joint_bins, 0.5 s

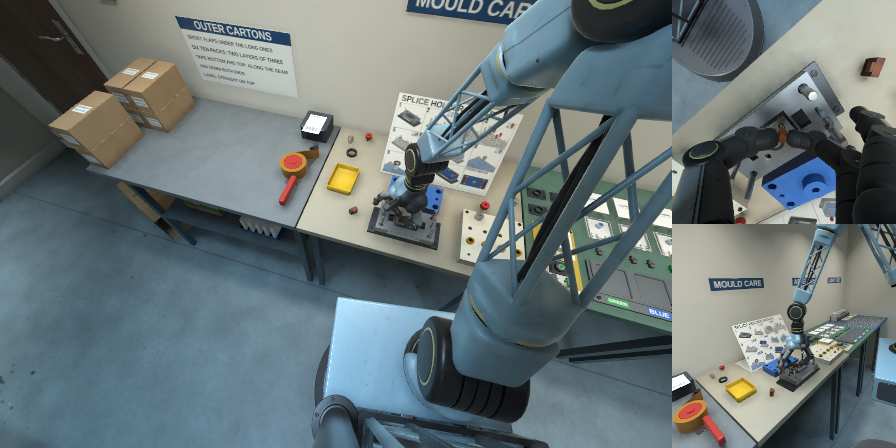R joints 5 23 14 135 -12 21 -21, 506 65 51, 2 2 -100, 76 65 3, 8, tips 0 -18 157, 30 94 176, 0 13 160, -30 97 176. Torso joints 504. Base. Camera 8 213 788, 51 7 -86, 14 -99 0

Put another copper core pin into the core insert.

121 132 122 125 123 130 134 0 128 128 128 128 128 128 128 128 128 128 128 128 128 128 128 128
